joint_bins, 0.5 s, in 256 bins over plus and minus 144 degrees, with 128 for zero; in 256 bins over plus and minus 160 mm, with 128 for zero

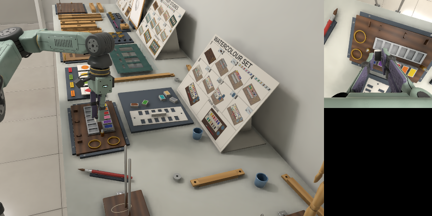R joints -86 91 76 129 70 98 117, 540 94 78, -9 -16 -98, -29 95 -12, 18. Torso joints 568. Base. Camera 460 -692 667, 30 76 -58, 94 -32 7

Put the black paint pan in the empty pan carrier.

128 129 130 130 128 127 138 27 128 128 128 128
